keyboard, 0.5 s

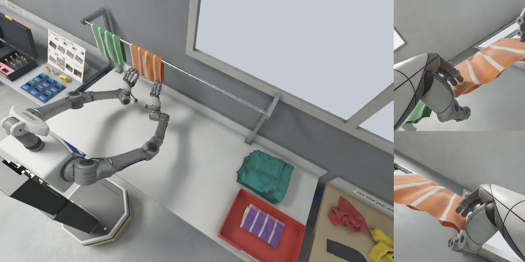R -149 1099 1059, 30 -46 84, -22 -89 -41, 56, tips 13 15 133, 25 87 135, 7 87 135, -11 87 132. L -315 1107 1160, 55 -46 70, 23 88 41, 55, tips 13 -15 134, 25 -86 135, 6 -87 136, -12 -87 132. Base. Camera 1461, 9 84 53, 99 -11 0

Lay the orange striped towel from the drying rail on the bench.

R> r1 w1 thumb 0 0 1 L> r1
